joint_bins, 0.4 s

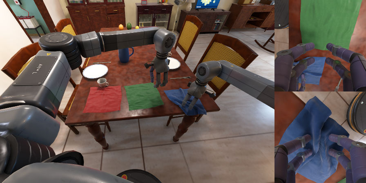R joints 82 37 -91 75 -95 82 60, 672 -131 793, 0 0 -100, -93 36 0, 45, tips 22 -32 176, 22 32 176, -22 32 176, -22 -32 176. L joints 96 35 -98 78 -84 87 79, 665 104 906, 0 0 -100, 80 60 0, 29, tips 22 24 176, 22 -24 176, -22 -24 176, -22 24 176. Torso joints 551. Camera 125 29 1374, 64 25 -72, 36 -93 0

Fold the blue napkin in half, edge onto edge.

136 125 132 123 132 138 102 78 128 128 128 128 128 128 128 128 128 128 128 128 122 104 129 99 128 126 112 49 128 128 128 128 128 128 128 128 128 128 128 128 128
